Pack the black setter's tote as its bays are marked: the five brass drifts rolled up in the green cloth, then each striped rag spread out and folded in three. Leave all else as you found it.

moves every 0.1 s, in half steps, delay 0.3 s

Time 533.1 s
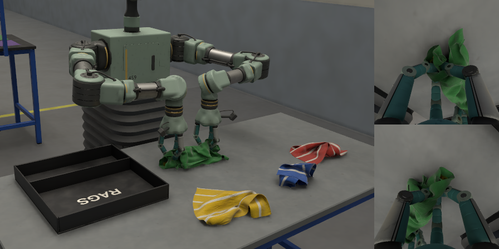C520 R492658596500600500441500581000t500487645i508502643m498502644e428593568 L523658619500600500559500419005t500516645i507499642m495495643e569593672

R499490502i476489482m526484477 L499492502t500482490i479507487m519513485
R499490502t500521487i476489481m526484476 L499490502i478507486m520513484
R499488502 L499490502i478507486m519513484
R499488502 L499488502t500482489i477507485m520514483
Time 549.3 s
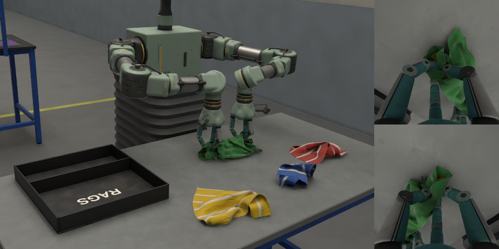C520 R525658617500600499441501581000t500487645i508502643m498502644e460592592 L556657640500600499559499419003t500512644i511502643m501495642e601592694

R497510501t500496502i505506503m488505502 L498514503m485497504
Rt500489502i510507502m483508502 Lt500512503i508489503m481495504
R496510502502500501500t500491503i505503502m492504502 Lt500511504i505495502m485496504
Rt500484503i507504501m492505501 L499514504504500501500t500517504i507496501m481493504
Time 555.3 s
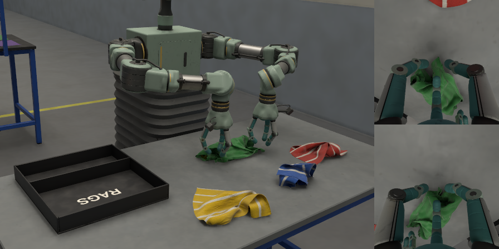C520 R531654600500600500441500581038t500473646i523514647m477513647e461588592 L575655631499600500559500419037t500526647i523487646m476486647e602588696

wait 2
R499502502 L499500502
R499506504i499499500m501499500 L499506502m501501499
R499514504t500501500m500499500 L498514503
R500522507500498500500 L498520503
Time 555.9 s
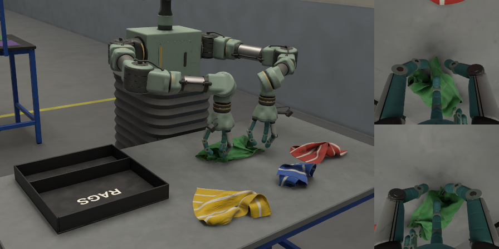C520 R532655601500600500441500581038t500473646i523514647m477513647e462589592 L575656630500600500559500419037t500526647i523487646m476486647e602589695

R500526507 L498522503
R502528508 L498524503
R500524507 L498520503
R501518506 L498514503
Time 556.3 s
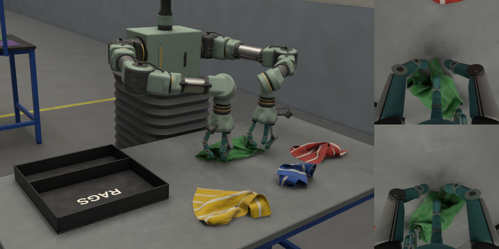C520 R532657601500600500441500581036t500474646i523513647m478513647e463590592 L575658630500600500559500419036t500526647i523487646m477487646e601590695

L499508502
L499502502
hold
hold
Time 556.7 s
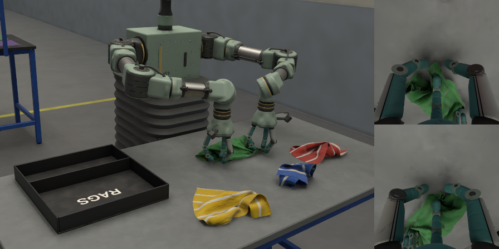C520 R533662602500600500440500580036t500474646i522513647m477512647e463593593 L575662631500600500559500419036t500526647i523487646m477487646e601593695

hold
R498500503 L499500502
R498502503 L499504502
R498504503 L499506502
R497504501 L499508502
R497506501 L499506502
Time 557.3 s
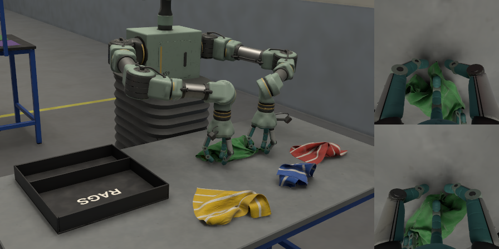C520 R533662602500600500440500580036t500474646i522513647m477512647e463593593 L575662630500600500559500419036t500526647i523487646m477487646e601593695

R497506501t500504500i496498500m504498500 L498508503t500496500i497502500m503501500
Rt500505500i495497500m505498500 L498506503t500495500i496502500m503502500
R500502500m505498500 Lm503502500
Rt500505500i495497500m504498500 Lt500495500i496502500m503502500
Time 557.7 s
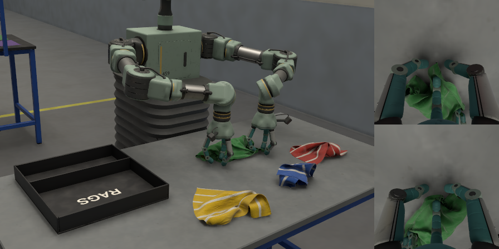C520 R532663602500600500440500580035t500474646i522513647m478512647e463594593 L575663630500600499559500419036t500526647i523487646m478487646e601593695

Rt500505500i495497500m504498500 Lt500495500i497502500m503502500
Rt500505500i495497500 L498504503t500495500i497502500
Rt500505500i495497500m503498501 Lt500495500i497502501m503502501
Rt500505500i495497500m503498501 Lt500495500i497502500m503501500
